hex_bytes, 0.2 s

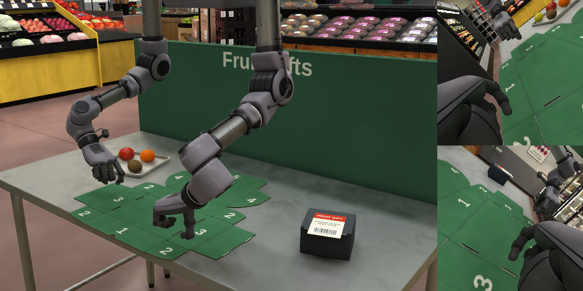R -340 571 1385, 13 98 -13, 68 -18 -71, 29, tips 16 16 110, 24 76 109, 5 43 74, -11 40 67, -27 37 60. L -122 571 1074, -14 99 9, 81 17 -56, 29, tips 15 -15 110, 24 -76 110, 5 -44 75, -11 -40 66, -27 -37 60. Base. Camera 1423, -1 31 95, 100 2 0

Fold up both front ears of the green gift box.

6C27F582F81B8077D3BF88007F57CC7FD7EE8028008058077FD8057EF7FB8017EE7EF83581A7DB81A830C018018047D37FD81B7FE8008047FD7FF80F7FD7FB7FF7EE800800800
